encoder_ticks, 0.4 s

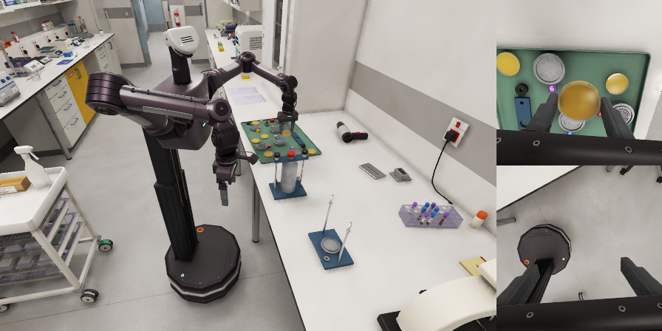R joints 15 134 -9 131 -66 37 130, 324 -378 314, 0 0 -100, 0 -100 0, 110. L joints 112 55 -123 93 -75 12 57, 505 335 170, 0 0 -100, -94 -35 0, 56. Torso joints 861. Base. Camera 498 -1017 901, -13 80 -59, 99 16 -1
2219,3569,1949,3539,1297,2469,3524,110,3324,2668,653,3107,1199,2182,2697,56,861,0,0,2048

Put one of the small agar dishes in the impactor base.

2220,3570,1949,3539,1296,2471,3524,110,3483,2589,586,3072,1140,2314,2556,52,860,0,0,2048
